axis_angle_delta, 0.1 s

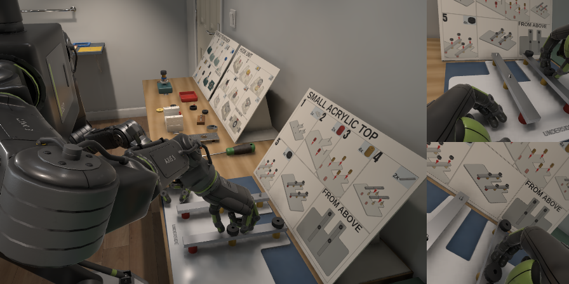R 431 -260 61, 0 0 -100, 100 -9 0, 31, tips 16 24 124, 23 70 125, 6 70 126, -10 40 64, -22 39 59. L 327 -89 28, 0 -71 -70, -100 1 -1, 20, tips 15 -29 124, 24 -64 125, 6 -65 125, -10 -40 67, -21 -39 60. Base. Camera 271 -755 544, 21 86 -47, 97 -23 0

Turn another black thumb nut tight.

right position: 0.0 -0.2 0.0; rotation: 0.00 -0.02 1.00 21.0; gripper: 3.1; thumb: 0.0 0.0 0.0; index: 0.0 -0.1 0.0; middle: 0.0 0.0 0.0; ring: 0.0 0.0 0.1; little: 0.0 -0.1 0.0
left position: -0.1 0.0 -0.7; rotation: 0.48 0.88 0.01 1.0; gripper: 2.3; thumb: 0.0 0.0 0.0; index: 0.0 0.0 0.0; middle: 0.0 -0.5 0.3; ring: 0.0 0.0 -0.1; little: 0.0 0.0 0.0
base: 0.0 0.0 0.0
